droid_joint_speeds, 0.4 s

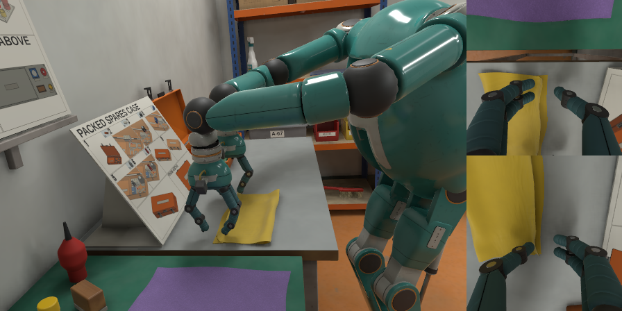R joints 90 5 -64 47 69 -87 76, 529 95 36, 2 -1 -100, 95 -31 2, 30, tips 0 -24 145, 12 23 146, -12 23 147. L joints 77 51 -62 66 -100 84 11, 585 284 35, 0 0 -100, 95 -32 0, 30, tips 0 24 145, 12 -23 146, -12 -23 147. Torso joints 465. Base. Camera 601 974 400, -9 -95 -30, -99 13 -9

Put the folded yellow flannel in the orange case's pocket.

[-0.03, 0.08, 0.09, 0.24, -0.03, -0.12, 0.85, 0.62, 0.000, -0.019, 0.000, 0.000, 0.020, 0.000, 0.000, 0.020, 0.000, 0.03, 0.32, 0.07, 0.50, 0.12, 0.17, -0.20, 0.75, 0.000, 0.000, 0.000, 0.000, 0.000, 0.000, 0.000, 0.000, 0.000, 0.000, 0.000, 0.000, 0.000]
